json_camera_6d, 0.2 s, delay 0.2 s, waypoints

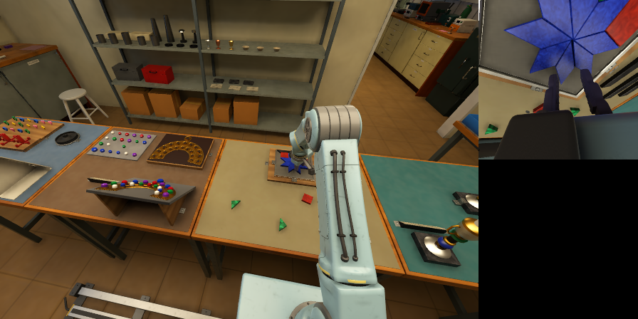R 276 40 885, 16 61 77, 79 -54 27, 32. Base. Camera 703, 0 -71 -71
{"arm": {"position": [0.276, 0.040, 0.885], "rotation": [-0.586, -0.572, 0.573, 0.795, -0.544, 0.269], "gripper": 0.032}, "base": [0.000, 0.000, 0.000]}

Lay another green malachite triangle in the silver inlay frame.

{"arm": {"position": [0.299, 0.054, 0.860], "rotation": [-0.577, -0.573, 0.582, 0.801, -0.537, 0.265], "gripper": 0.035}, "base": [0.000, 0.000, 0.000]}
